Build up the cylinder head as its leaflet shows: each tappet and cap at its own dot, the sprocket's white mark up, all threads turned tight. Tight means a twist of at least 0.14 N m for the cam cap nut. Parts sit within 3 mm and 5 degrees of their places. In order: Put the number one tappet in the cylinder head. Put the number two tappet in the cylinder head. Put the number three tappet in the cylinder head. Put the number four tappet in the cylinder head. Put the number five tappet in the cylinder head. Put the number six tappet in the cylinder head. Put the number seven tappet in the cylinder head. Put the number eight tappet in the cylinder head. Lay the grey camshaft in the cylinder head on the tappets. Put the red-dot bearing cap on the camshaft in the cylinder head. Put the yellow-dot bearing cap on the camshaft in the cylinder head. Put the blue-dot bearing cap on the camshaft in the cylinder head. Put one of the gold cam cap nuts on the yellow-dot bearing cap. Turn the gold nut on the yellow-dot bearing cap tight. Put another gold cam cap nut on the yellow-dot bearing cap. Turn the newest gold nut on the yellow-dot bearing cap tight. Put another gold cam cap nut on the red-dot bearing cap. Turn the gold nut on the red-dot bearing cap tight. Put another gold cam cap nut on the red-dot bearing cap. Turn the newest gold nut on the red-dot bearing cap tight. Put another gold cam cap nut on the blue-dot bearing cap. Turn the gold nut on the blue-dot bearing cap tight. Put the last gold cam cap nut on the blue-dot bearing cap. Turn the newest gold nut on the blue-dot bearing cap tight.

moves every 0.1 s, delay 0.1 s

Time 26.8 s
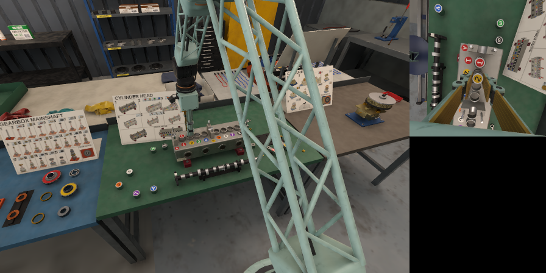C543 R478662433500600500471500596030e506487362 E484543

R500510500
R500510500
R500509500
hold
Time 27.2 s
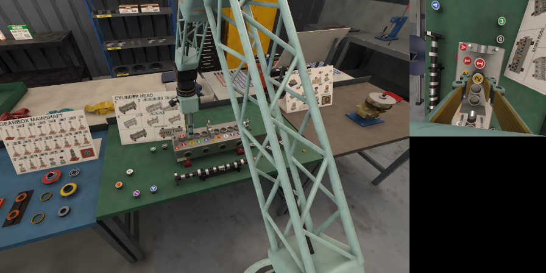C543 R478666434500600500471500596030e505489364 E484543

R500501500
hold
hold
R500501500500501500518
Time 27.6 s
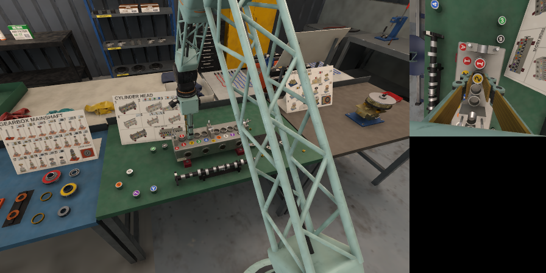C543 R478667434500600500471500596030e505490365 E484543

hold
hold
hold
hold
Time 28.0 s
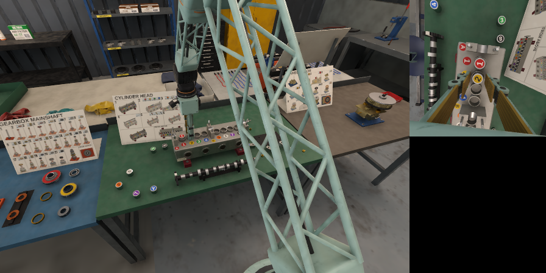C543 R478667434500600500472500596049e505490365 E484543

hold
R500498500
R500489500
R499478500
R496462500
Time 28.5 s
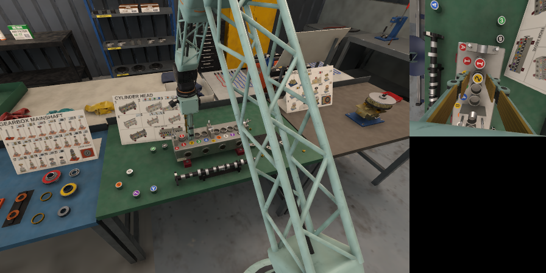C543 R478665434500600500472500596048e505489364 E484543

R490452500
R472456500
R453468501
R439484502
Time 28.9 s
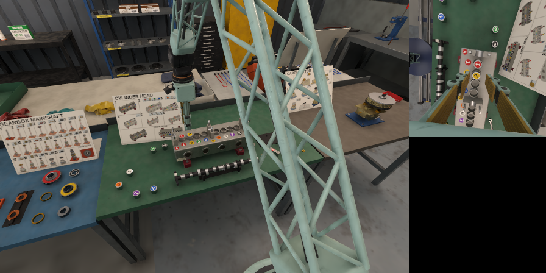C543 R472647434499600501472499596048e505481355 E484543

R435495501
R435508502
R439521502
R447536501
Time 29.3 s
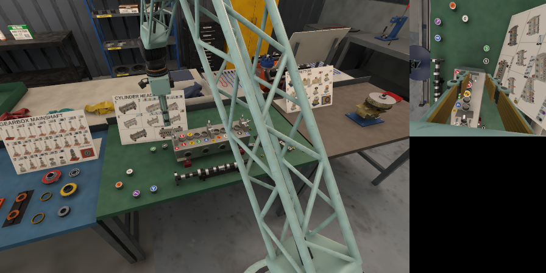C543 R447644434501600500472501596048e491486354 E484543

R455548501
R466557501
R475561501
R483561500
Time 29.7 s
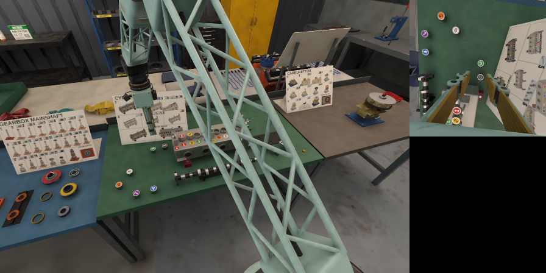C543 R426665435502600499472502596048e473505363 E484543

R489556500
R494542500
R497528500
R499514500
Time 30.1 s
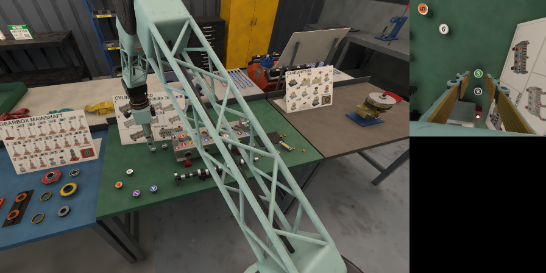C543 R422685435502600499472502596048e468515368 E484543

hold
R501500500
hold
hold
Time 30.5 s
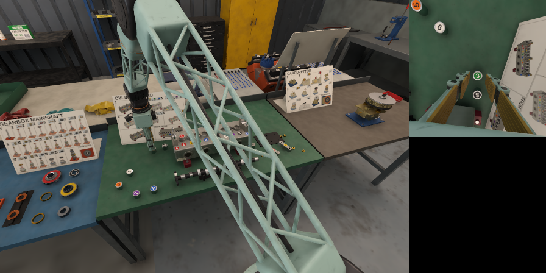C543 R422688435500600500472500596048e467517369 E484543

hold
R500508500
R500517500
R500521501
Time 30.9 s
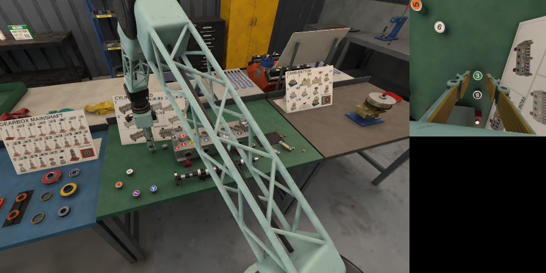C543 R422690435500600500472500596048e467519370 E484543

R501518500500499500472
R501510500
hold
R500500500
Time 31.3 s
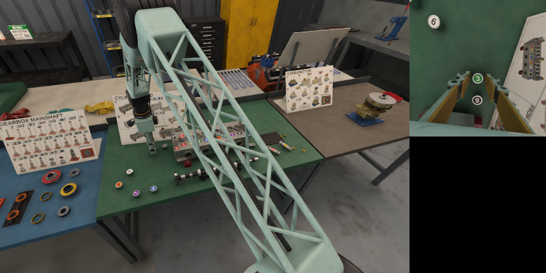C543 R422697435500600499471501596041e466523372 E484543

hold
hold
R500498500
R500490500
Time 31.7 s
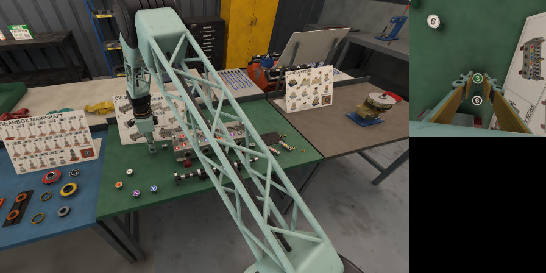C543 R422697435500600500471500596030e466522372 E484543

R500479500
R501463500
R502450500
R506442500
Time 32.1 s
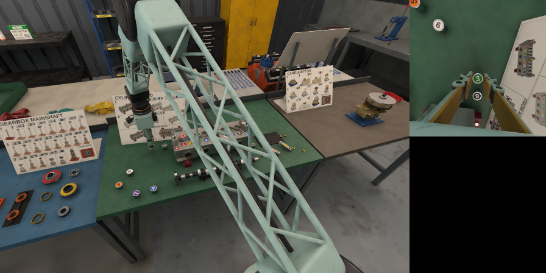C543 R422685435500600501471499596030e470513367 E484543

R511439500
R517440501
R523441501
R531446501
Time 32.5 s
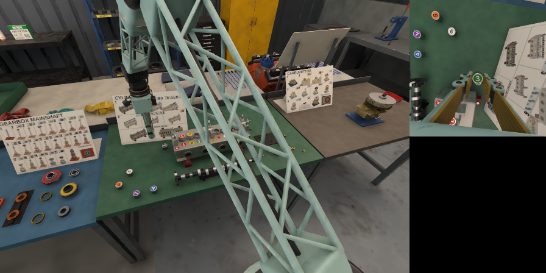C543 R428660435499600501471499596030e479496358 E484543

R540452501
R549462501
R556473502
R561486502
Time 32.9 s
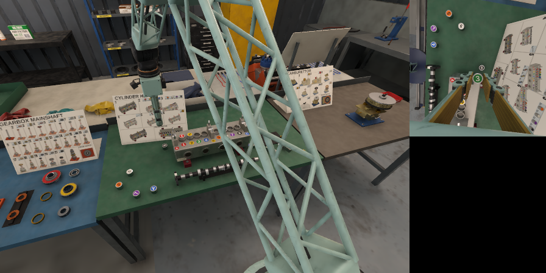C543 R446641435499600501471499596030e494483352 E484543

R563497502
R563504502
R563508501
R554517501
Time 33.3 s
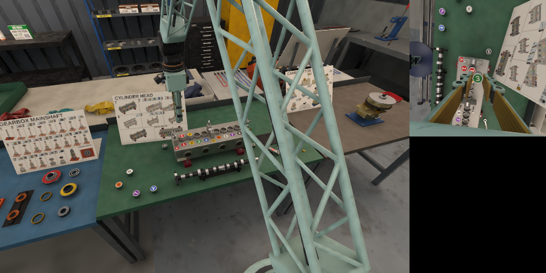C543 R472640436498600500471500596030e509478353 E484543

R541526501
R524536501500500498500
R512539500
R504535500
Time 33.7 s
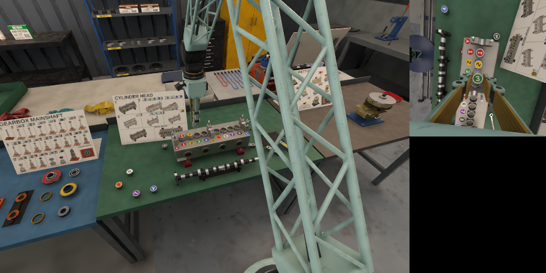C543 R487651436499600499471500596030e513483360 E484543

R500524500
R500511500
R500504500
hold
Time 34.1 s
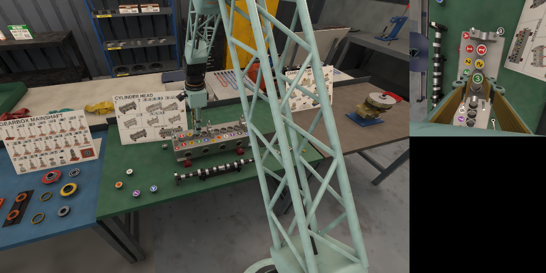C543 R488660437500600500471500596030e512486363 E484543

R500500500
hold
R500504500
R500509500
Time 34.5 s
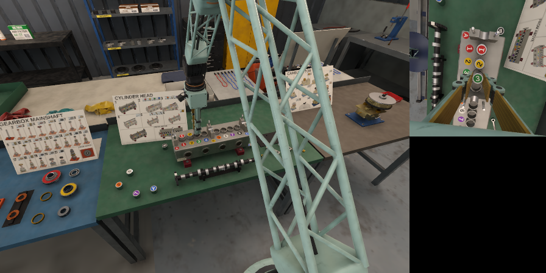C543 R488660437500600500471500596030e512486363 E484543

R500511500
R500510500
R500509500
R500508500
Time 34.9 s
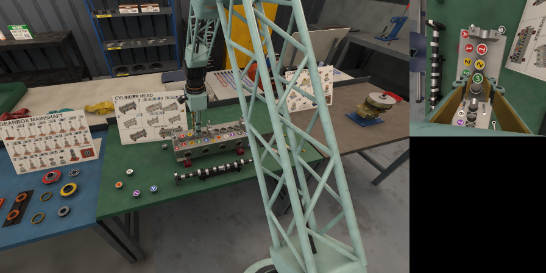C543 R488664437500600500471500596030e511489366 E484543

R500505500
hold
hold
R500500500500501500518
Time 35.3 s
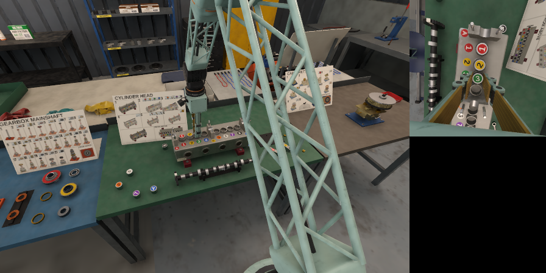C543 R488667437500600500471500596030e511490367 E484543

hold
hold
hold
hold
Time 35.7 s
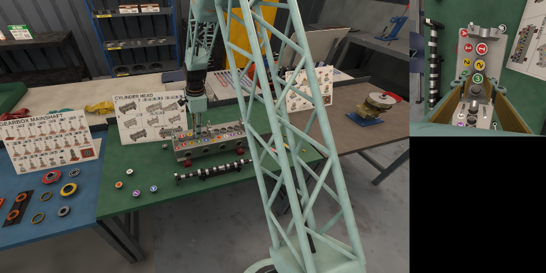C543 R488667436500600500472500596049e511490367 E484543

hold
R500495500
R500485500
R499470498
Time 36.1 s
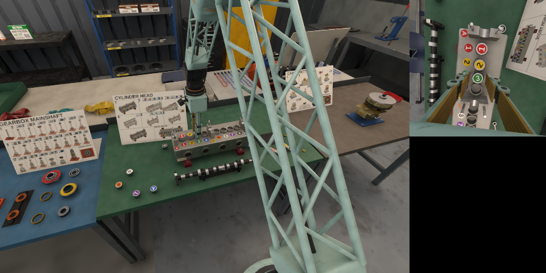C543 R488665436500600500472500596048e511489366 E484543

R497456496
R488456485
R475467468
R465485454
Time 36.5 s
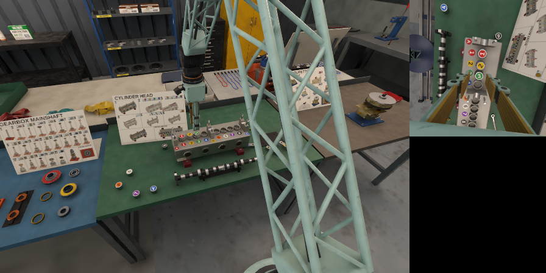C543 R483647430500600501472499596048e511477352 E484543

R461500449
R461510449
R462516449
R463522450
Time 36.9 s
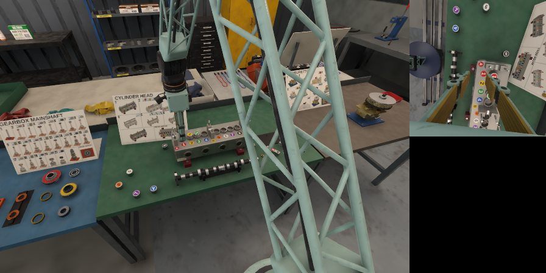C543 R466650408501600502472499596048e500473342 E484543

R463527452
R464532454
R466535455
R467537456
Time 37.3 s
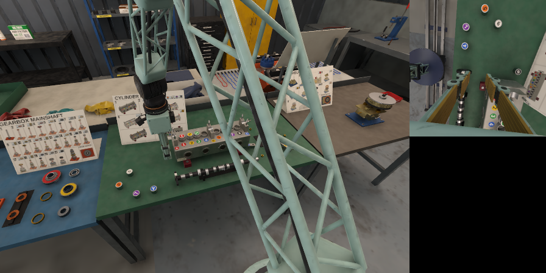C543 R451662388501600501472499596048e486477338 E484543

R468537456
R470539461
R476543467
R483540478
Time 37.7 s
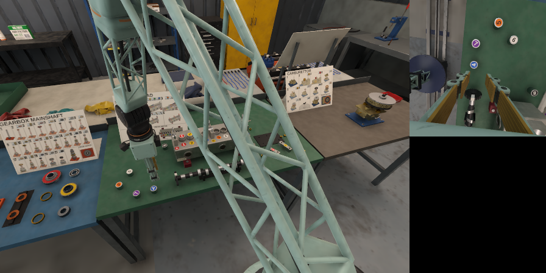C543 R439679372502600501472499596048e469486338 E484543

R492531488
R498519495
R500509499
hold
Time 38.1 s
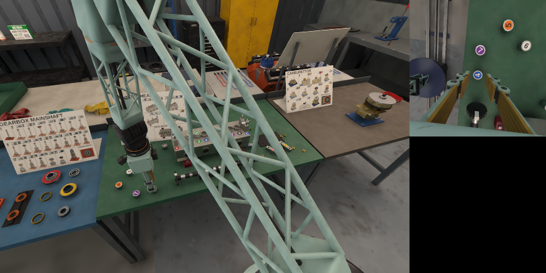C543 R436688368501600500472500596048e463492340 E484543

hold
hold
R500509500
R500517500
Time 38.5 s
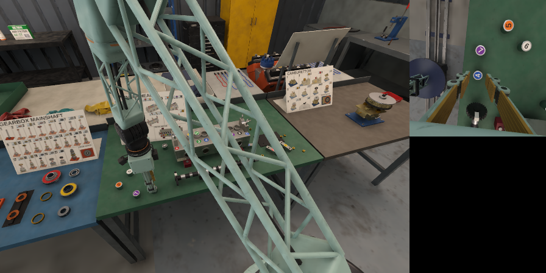C543 R436689369500600500472500596048e463492341 E484543

R499520501
R500517500500499500472
R500510500
R500504500
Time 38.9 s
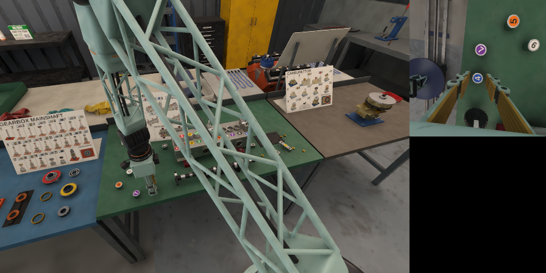C543 R436697369500600500471501596046e459499345 E484543

hold
hold
hold
R500499500
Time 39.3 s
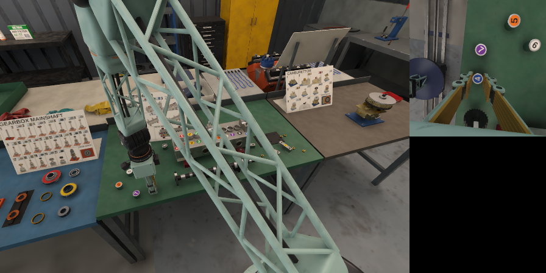C543 R436697369500600500471500596030e459499345 E484543

R500491500
R500479500
R501463501
R504452504
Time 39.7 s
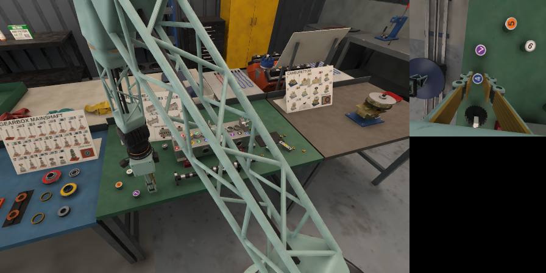C543 R436691369500600500471500596030e461495343 E484543

R513449514
R521452525
R529460535
R534465540
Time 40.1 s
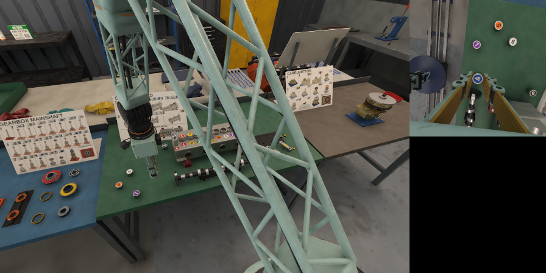C543 R444668378499600500471500596030e480478336 E484543

R537469542
R537469542
R537470543
R537472543
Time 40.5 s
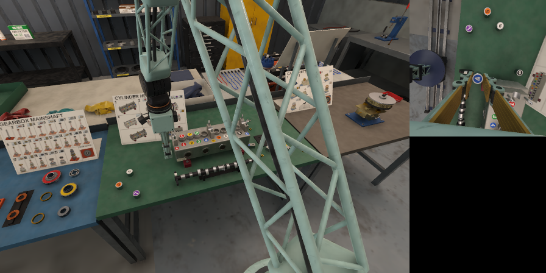C543 R460654396499600499471501596030e496473339 E484543

R539475544
R540478545
R541483547
R541487548
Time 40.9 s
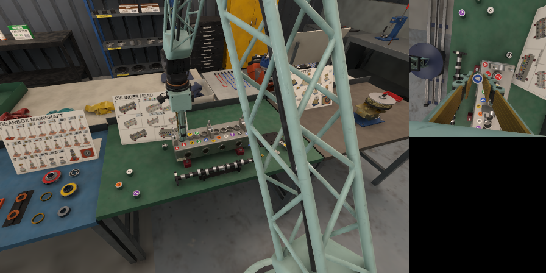C543 R476644415499600499471501596030e509472344 E484543

R542491548
R541496547
R536508541
R529522533502500499500
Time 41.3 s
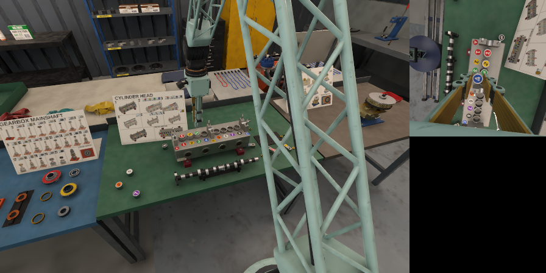C543 R493643434499600498471502596030e518477354 E484543

R518533521
R509538510
R503534503
R500525500
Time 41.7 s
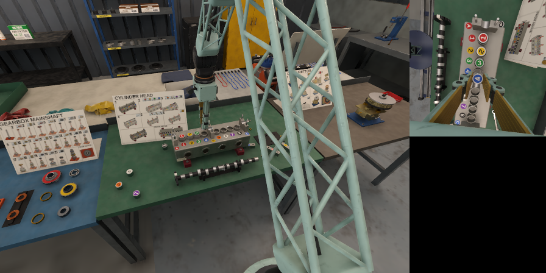C543 R498656439499600499471501596030e519483362 E484543

R500512499
hold
hold
R500500500
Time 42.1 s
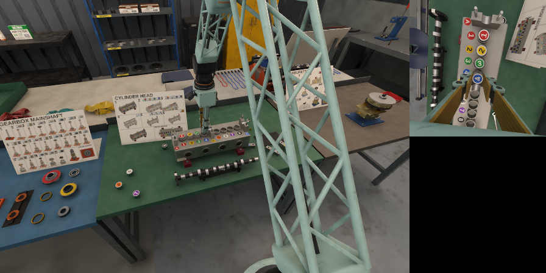C543 R498660439500600500471500596030e518486365 E484543

hold
hold
R500504500
R500509500
R499511500
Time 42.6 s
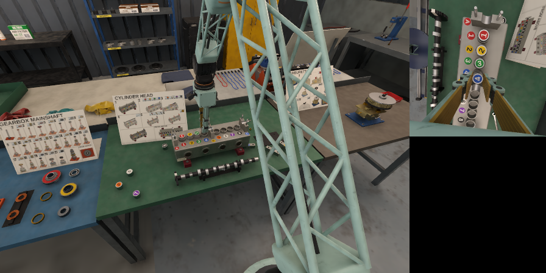C543 R498661439500600500471500596030e517487366 E484543

R500510500
R500509500
R500508500
R500505500
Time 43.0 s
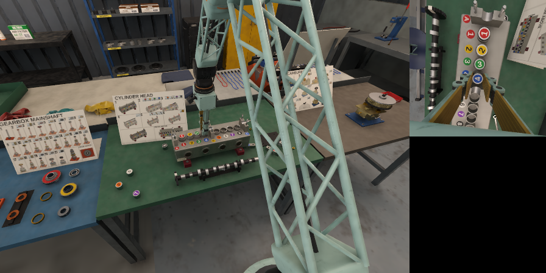C543 R498665439500600500471500596030e517489368 E484543

hold
hold
R500500500500501500518
hold
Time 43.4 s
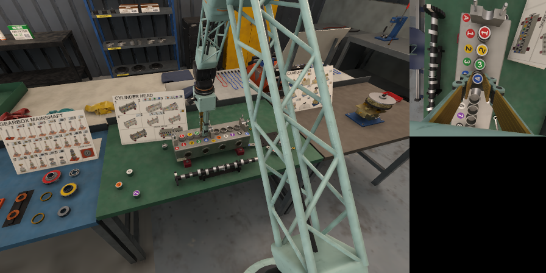C543 R498667439500600500471500596030e517490368 E484543

R500500500500500500500
hold
R500495500
R500486500
